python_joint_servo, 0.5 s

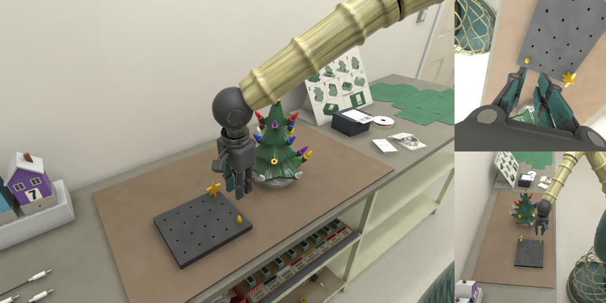R joints 145 4 50 108 -42 -58 -32, 602 118 1007, 7 -7 -99, 98 20 6, 25. Torso joints 523. Base. Camera 126 377 1466, 76 -37 -54, -47 -88 -5
arm.servo_j([2.523, 0.075, 0.878, 1.886, -0.741, -1.016, -0.565])
arm.gripper.move(0.025)
torso.move(0.523)
base.move(0.000, 0.000, 0.000)

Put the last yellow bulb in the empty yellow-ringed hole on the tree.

arm.servo_j([2.452, 0.057, 0.885, 1.883, -0.696, -0.947, -0.481])
